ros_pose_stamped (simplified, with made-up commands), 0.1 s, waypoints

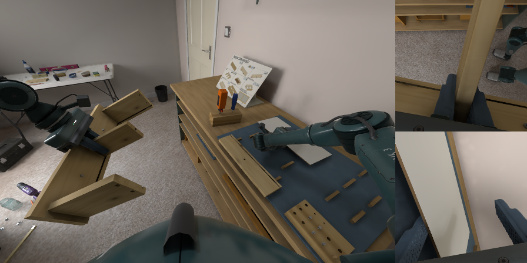R 555 -508 74, 30 -92 -25, 8 -24 97, 87. L 417 258 230, 7 -44 -90, -99 -10 -3, 14. Base. Head -5 42. Camera 113 -7 551, 74 -7 -67, -9 -100 0
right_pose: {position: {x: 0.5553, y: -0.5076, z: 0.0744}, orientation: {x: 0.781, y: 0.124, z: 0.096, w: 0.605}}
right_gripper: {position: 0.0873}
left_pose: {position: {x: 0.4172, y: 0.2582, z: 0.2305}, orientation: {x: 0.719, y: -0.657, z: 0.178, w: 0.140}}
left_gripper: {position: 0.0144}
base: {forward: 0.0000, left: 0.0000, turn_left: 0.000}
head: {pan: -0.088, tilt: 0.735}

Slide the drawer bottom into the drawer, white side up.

right_pose: {position: {x: 0.5546, y: -0.5058, z: 0.0722}, orientation: {x: 0.786, y: 0.123, z: 0.098, w: 0.598}}
right_gripper: {position: 0.0293}
left_pose: {position: {x: 0.4165, y: 0.2585, z: 0.2324}, orientation: {x: 0.722, y: -0.654, z: 0.180, w: 0.138}}
left_gripper: {position: 0.0003}
base: {forward: -0.0005, left: 0.0000, turn_left: 0.000}
head: {pan: -0.090, tilt: 0.735}
